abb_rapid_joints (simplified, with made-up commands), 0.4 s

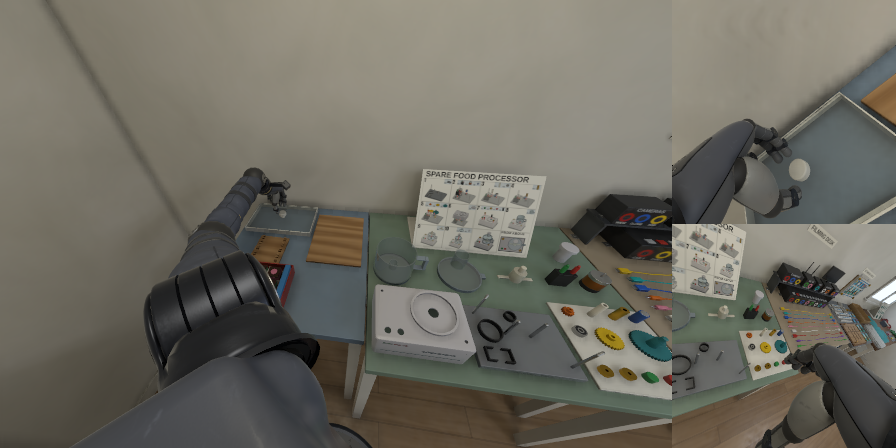R joints 82 41 -59 113 -121 100 -120, 542 -154 352, 0 0 -100, 100 0 0, 96, tips 15 -12 123, 21 106 124, 4 106 125, -13 107 122, -28 104 102. L joints -3 62 31 48 56 -53 -8, 353 828 81, 0 -1 -100, -73 -69 1, 37, tips 15 -21 124, 23 -73 126, 6 -73 125, -10 -40 66, -21 -39 59. Torso joints 760. Base. Head 54 41. Camera 100 69 660, 44 61 -66, 81 -59 0
T_ROB_R: MoveAbsJ [81.6,40.9,-59.5,113.2,-121.4,99.8,-119.6], v10, fine, tool0;
T_ROB_R: g_MoveTo 96.0;
T_ROB_R: Set_thumb [14.9,-12.1,123.1];
T_ROB_R: Set_index [21.1,105.7,124.2];
T_ROB_R: Set_middle [3.9,106.3,125.3];
T_ROB_R: Set_ring [-12.5,106.7,121.6];
T_ROB_R: Set_little [-28.2,104.4,102.2];
T_ROB_L: MoveAbsJ [-2.9,61.8,30.7,48.4,56.4,-53.1,-8.3], v10, fine, tool0;
T_ROB_L: g_MoveTo 37.2;
T_ROB_L: Set_thumb [14.9,-20.6,124.2];
T_ROB_L: Set_index [23.4,-73.0,125.7];
T_ROB_L: Set_middle [5.8,-72.7,125.2];
T_ROB_L: Set_ring [-9.8,-40.0,65.9];
T_ROB_L: Set_little [-21.1,-39.0,59.2];
Set_torso [760.5];
Set_base [0.0,0.0,0.0];
Set_head [54.2,41.4];

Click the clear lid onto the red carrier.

T_ROB_R: MoveAbsJ [81.6,40.9,-59.5,113.2,-121.3,99.8,-119.7], v10, fine, tool0;
T_ROB_R: Set_thumb [14.9,-12.0,123.1];
T_ROB_L: MoveAbsJ [1.2,61.5,27.1,45.8,53.6,-51.0,-4.9], v50, fine, tool0;
T_ROB_L: Set_thumb [14.9,-20.8,124.2];
T_ROB_L: Set_index [23.4,-72.3,125.7];
T_ROB_L: Set_middle [5.9,-72.8,125.2];
T_ROB_L: Set_ring [-9.8,-39.9,65.7];
T_ROB_L: Set_little [-21.3,-39.5,58.9];
Set_base [0.0,0.1,0.0];
Set_head [54.1,41.4];
